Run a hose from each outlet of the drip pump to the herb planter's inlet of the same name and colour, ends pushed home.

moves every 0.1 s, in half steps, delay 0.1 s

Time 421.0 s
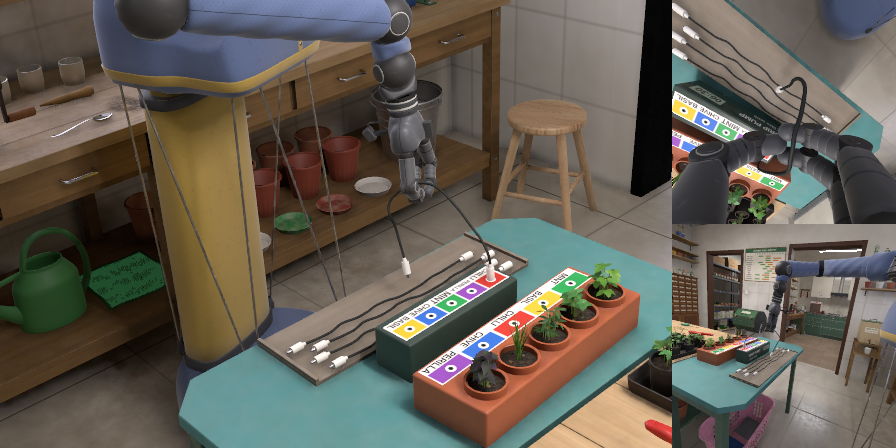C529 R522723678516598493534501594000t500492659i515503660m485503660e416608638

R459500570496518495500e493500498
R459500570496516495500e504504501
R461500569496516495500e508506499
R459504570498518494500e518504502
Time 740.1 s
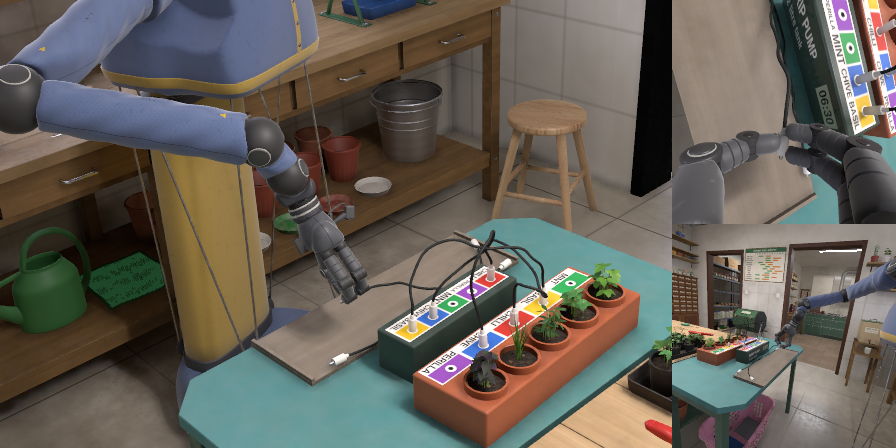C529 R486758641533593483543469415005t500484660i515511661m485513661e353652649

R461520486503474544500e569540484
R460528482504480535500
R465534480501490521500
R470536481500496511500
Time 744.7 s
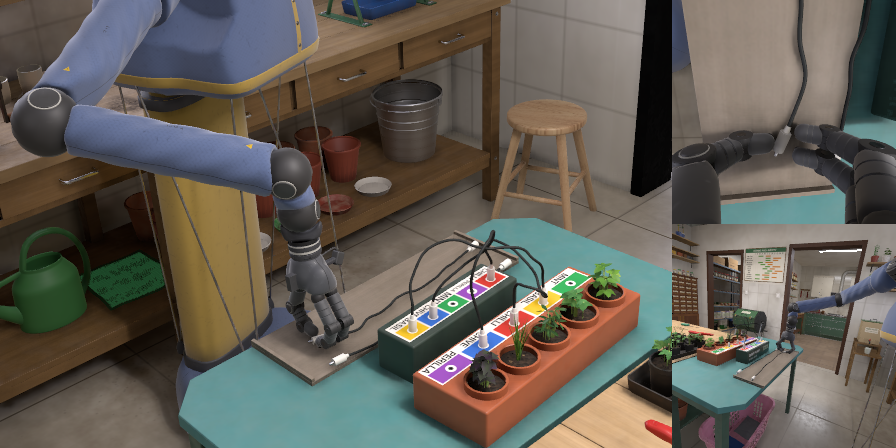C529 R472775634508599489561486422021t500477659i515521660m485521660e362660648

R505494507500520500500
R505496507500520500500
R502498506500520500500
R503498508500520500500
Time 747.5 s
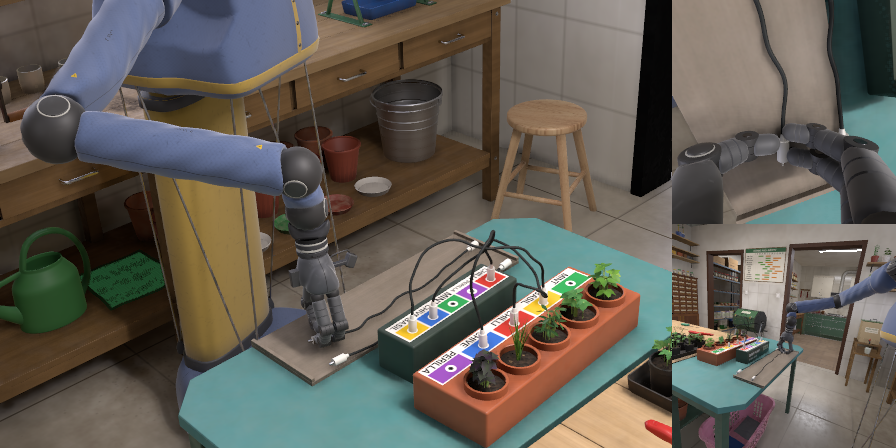C529 R474776635505599487537486408004t500484658i515507660m485514659e365664648

R499504503m500497499
Rt500506498m500496499
R501500502t500506497i500495498
R501496502
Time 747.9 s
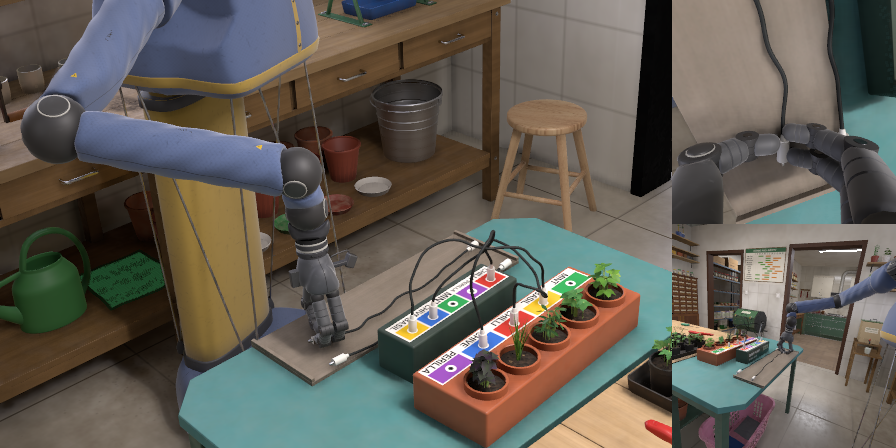C529 R474776635505599487537486408004t500484658i515507660m485514659e365664648

hold
hold
Rt500506497
Rm500495498
hold
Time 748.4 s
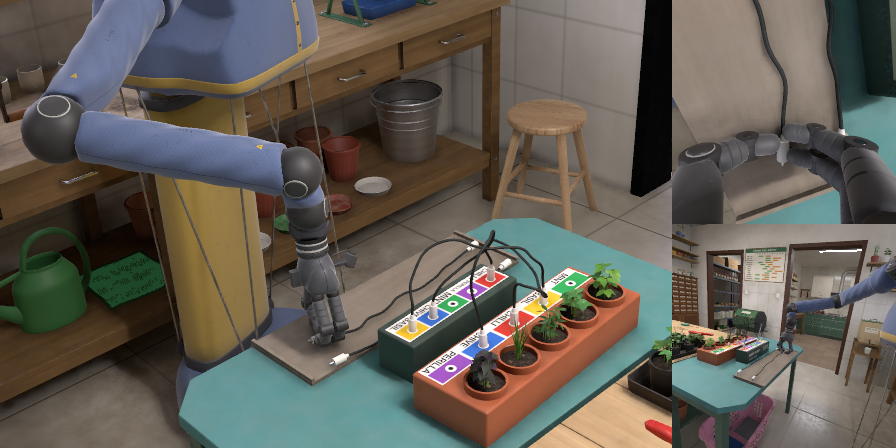C529 R474775635505599487537486408004t500484658i515507660m485514660e365663648

R499496503t500505498i500497499m500496499
Rt500501500i500504500m500501500
Rt500497500i500510500m500504500
Rt500496500i500511500m500504500
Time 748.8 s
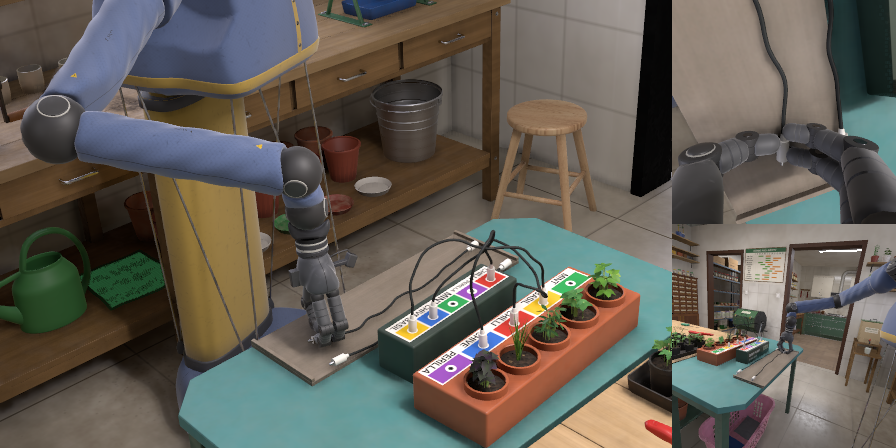C529 R474775635505599487537486408006t500484658i515511660m485515660e365663648

Rt500495500i500509500m500504500
Rt500498500i500504500m500502500
Ri500501500
hold
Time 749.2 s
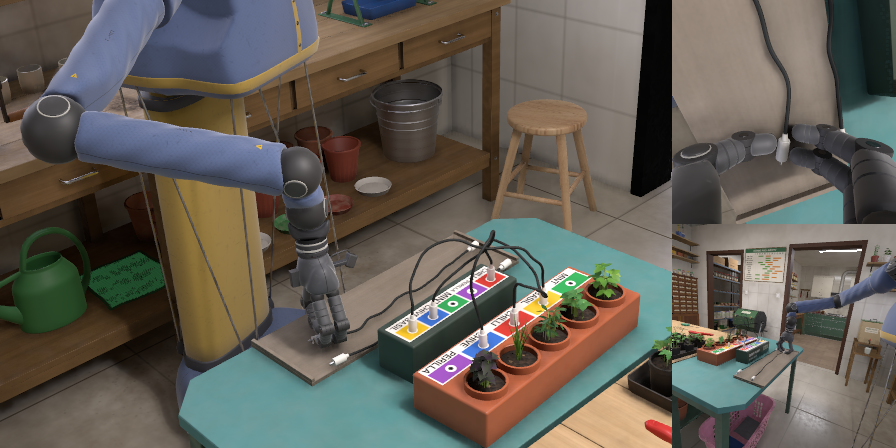C529 R474775635505599487537486408016t500480659i515518660m485518660e365663648

Ri500499500
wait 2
R499496503
R497498503t500504500i500496500m500496500
R497498503t500505500i500495500m500495500
Ri500495500
Rt500504500i500495500m500495500
Rt500499500i500495500m500500501
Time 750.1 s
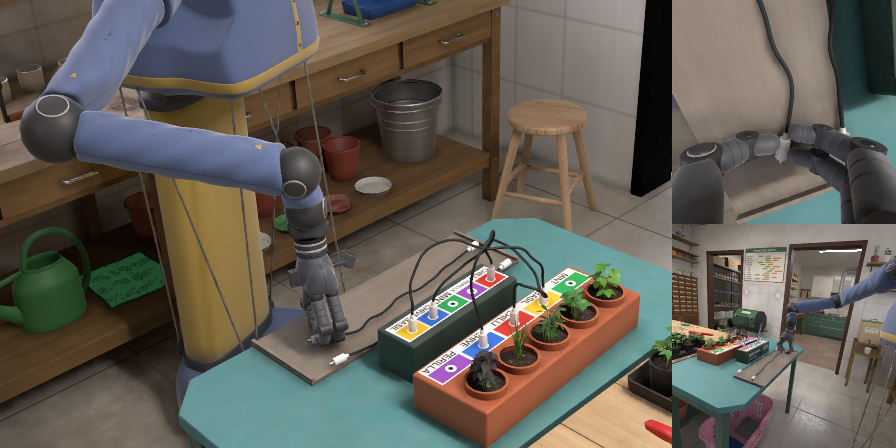C529 R473775635505599487537486408006t500485659i515513660m485514660e364663648

Rt500498500i500495500m500501500
Ri500495500
Rt500500499i500499499m500499499
Rt500504499i500499499m500497499
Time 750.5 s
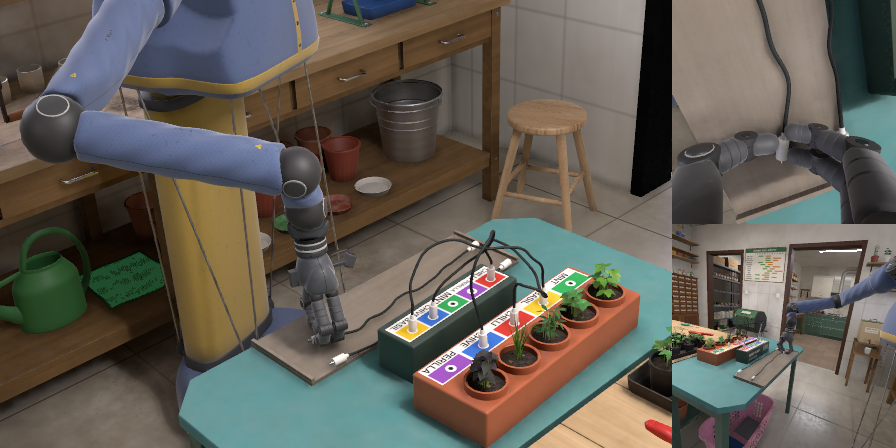C529 R473775635505599487537486408007t500483659i515509660m485515660e364663648

Rt500506497i500497497m500495498
Rt500507496i500495497m500494497
R499498503
R499500503t500506497i500496498m500495498
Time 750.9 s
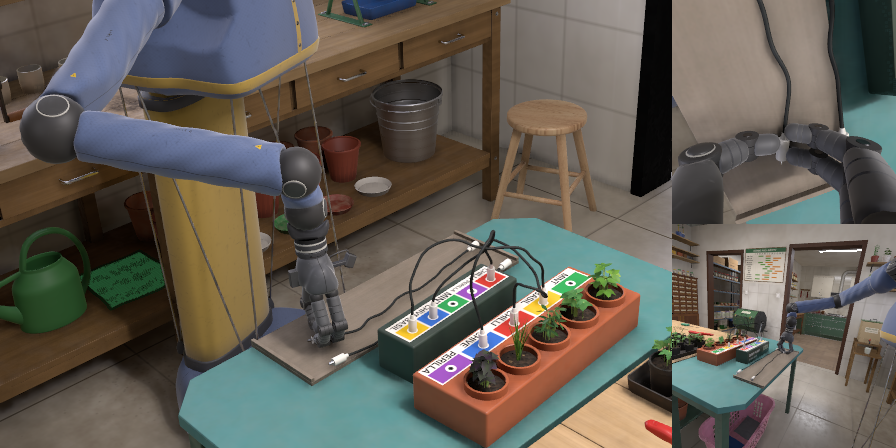C529 R473776635505599487537486408005t500484658i515510660m485514660e364663648

R501502502t500505498
R501502502
R499500503t500506497i500495498
R499496503t500507497m500494498
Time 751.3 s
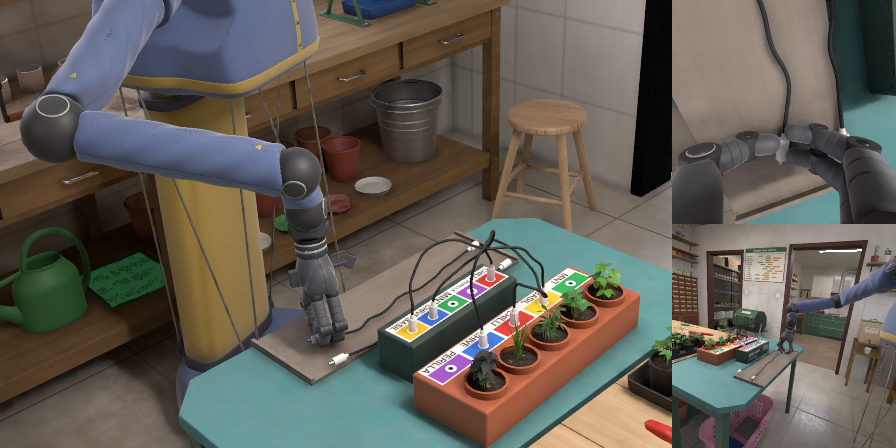C529 R473776635505599487537486408005t500484658i515510660m485513660e364663648

Rt500507496i500494497
Rt500506497i500495498
Rm500495498
Ri500496498
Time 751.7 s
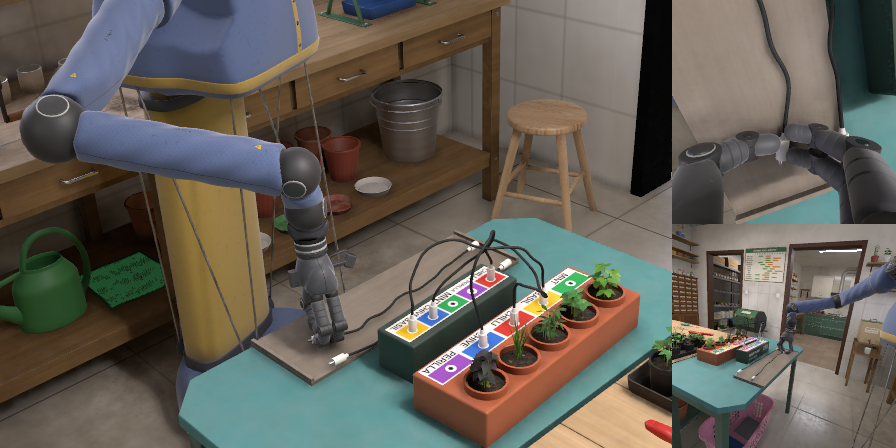C529 R473776635505599487537486408005t500484659i515510660m485513660e364663648

hold
R501498502t500505498i500497498m500496499
R501500502t500503499i500498499m500498499
Rt500509495i500493496m500493496
Rt500516491i500487493m500488493
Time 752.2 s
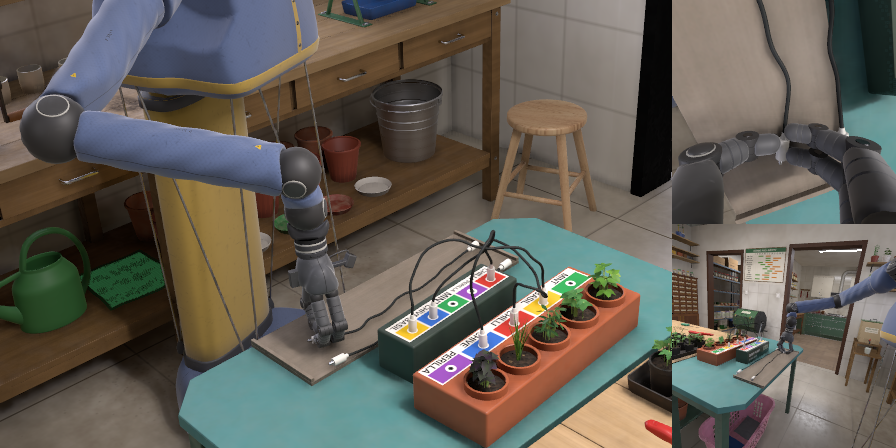C529 R473776635505599487537486408005t500484659i515510660m485513660e364663648

Rt500522486i500482489m500483490
Rt500522485m500482490
Rt500522484i500482488m500481489
R499498503t500522484
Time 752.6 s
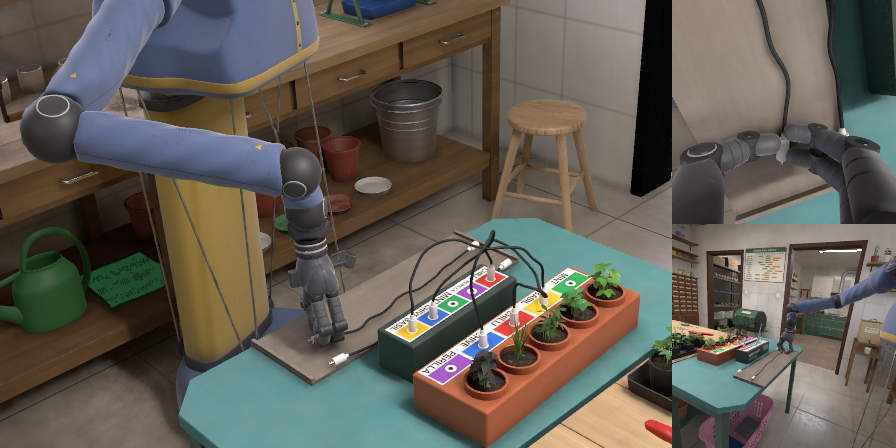C529 R473776635505599487537486408003t500485659i515509660m485514660e364663648

R499490503
R499482503
R501484502
hold
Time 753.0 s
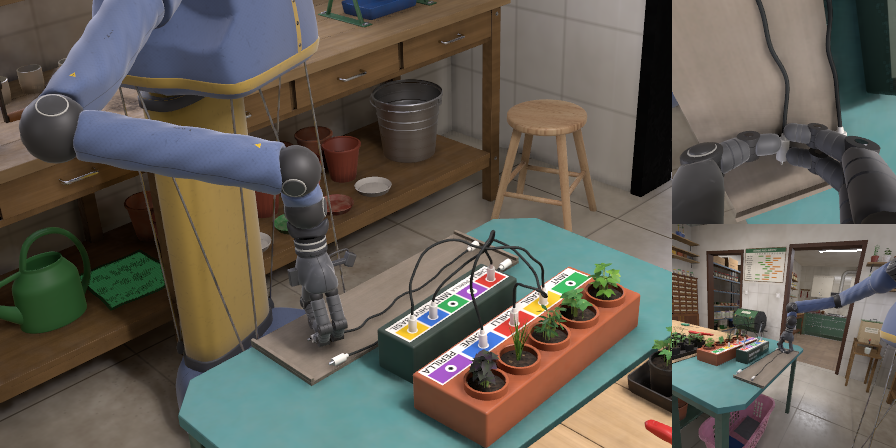C529 R473774635505599487537486408003t500485659i515509660m485514660e364662648

hold
R499496503
hold
hold
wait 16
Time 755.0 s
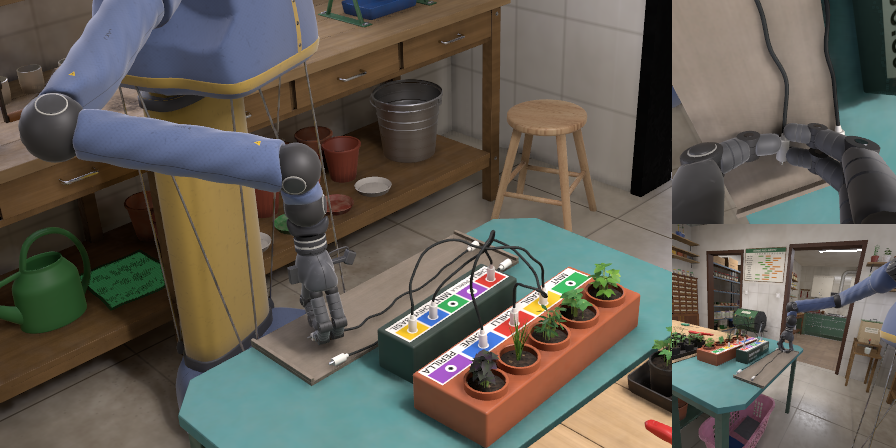C529 R473774635505599487537486408003t500485659i515509660m485514660e364662648

hold
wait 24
R501470504
R504442505499502496500
R513418506497508486500
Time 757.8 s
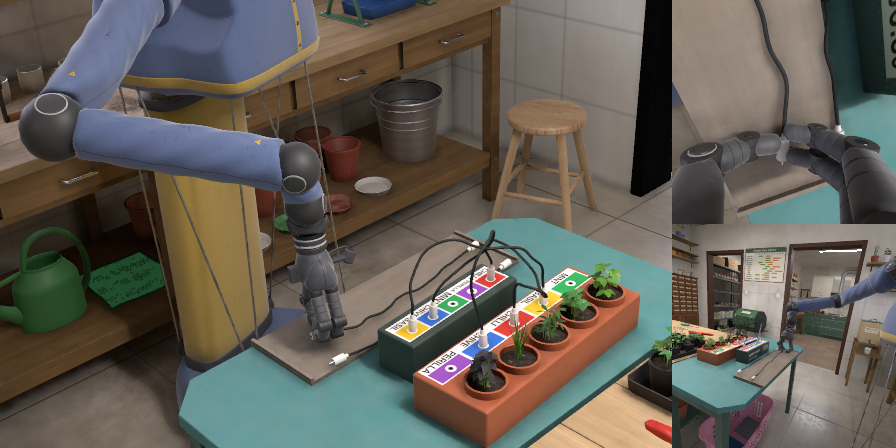C529 R474768635506599487537485408003t500485659i515509660m485514660e363660647

R522406509494514477500
R530406513493518468500
R535418515493520462500
R538440516492522458500
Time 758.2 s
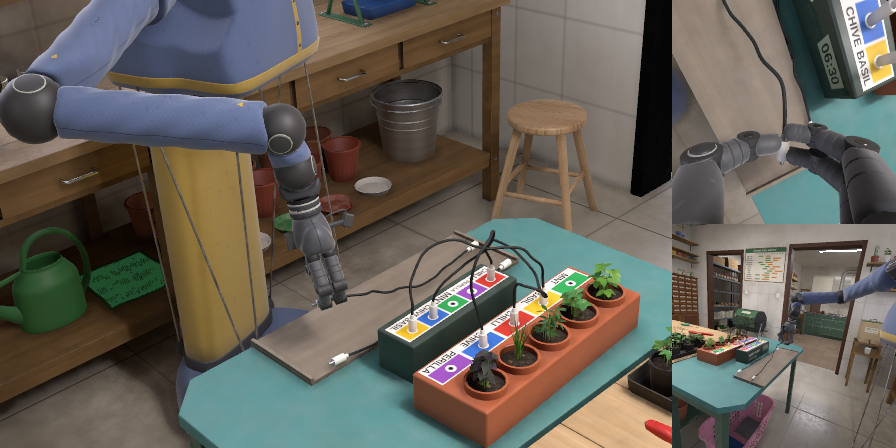C529 R479751637522596481523476406003t500485659i515509660m485514660e352648648

R540462518493524456500
R542478517492524454500
R540488518492522454500
R538494518490522455500
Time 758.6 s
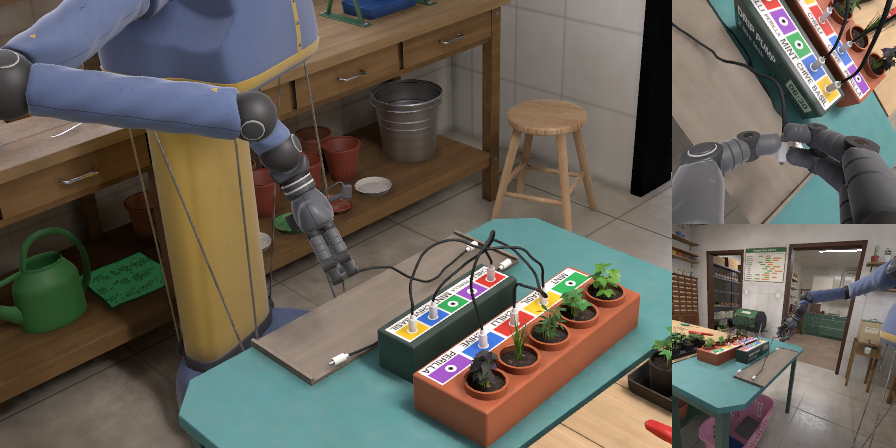C529 R489744640546583469497467406003t500485659i515509660m485514660e343641651

R536496517491522457500
R533500516492520458500
R533500514492520460500
R533500514491520463500
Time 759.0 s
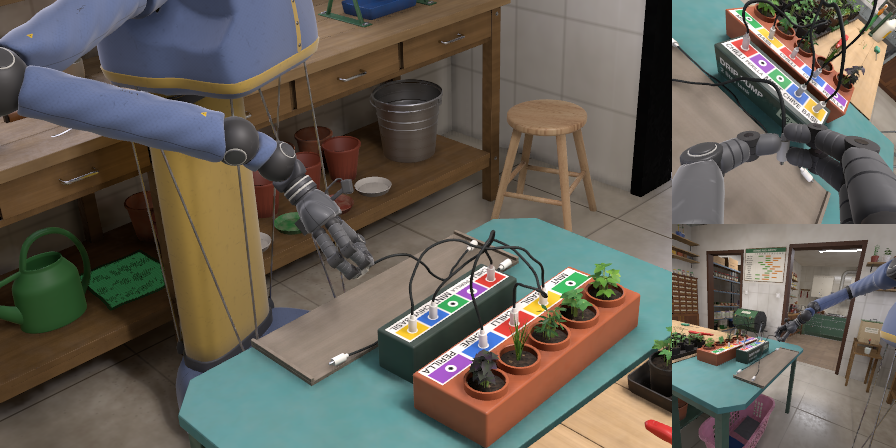C529 R498743643563563455470467411003t500485659i515509660m485514660e342644653

R533500514491518463500e517570505
R530500513491518463500e523594511
R532498512489520464500e528616518
R531504515489522464500e539638526
